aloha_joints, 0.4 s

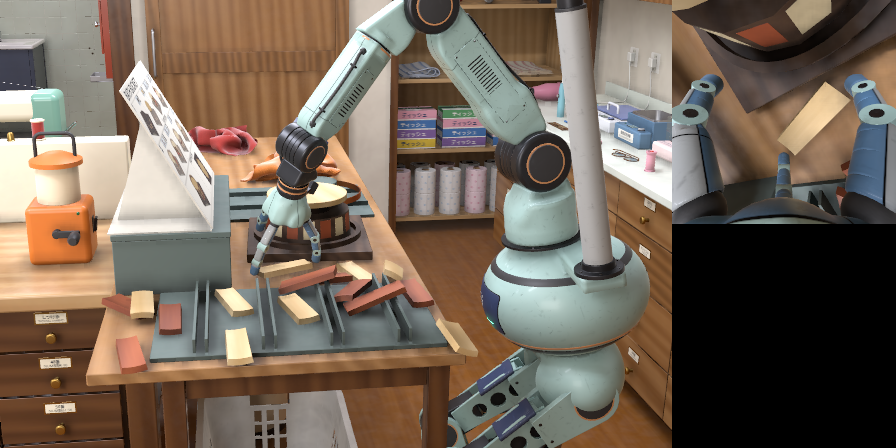R joints -12 21 111 -43 37 -73, 472 9 38, 21 -34 -92, -45 80 -40, 142, tips 0 -79 147, 69 40 147, -69 40 147. Torso joints 180. Base. Camera 413 1728 633, -3 -95 -30, -100 3 0
[-0.210, 0.367, 1.941, -0.750, 0.646, -1.279, 1.00, 0.000, -0.079, 0.147, 0.069, 0.040, 0.147, -0.069, 0.040, 0.147, 0.180, 0.000, 0.000, 0.000]

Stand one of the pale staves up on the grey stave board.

[-0.209, 0.379, 1.944, -0.763, 0.634, -1.262, 1.00, 0.000, -0.079, 0.147, 0.069, 0.040, 0.147, -0.068, 0.039, 0.147, 0.180, 0.000, 0.000, 0.000]
